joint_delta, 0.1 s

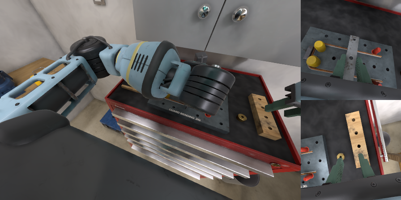R joints 146 60 -101 123 91 -84 64, 477 -265 97, 36 0 -93, -1 -100 0, 37. L joints 119 11 -85 117 50 -102 97, 486 -21 65, 70 -3 -71, -4 -100 1, 25. Torso joints 403. Base. Camera 186 28 343, 59 23 -77, 37 -93 0

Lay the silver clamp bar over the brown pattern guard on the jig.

L488500489503485504506475
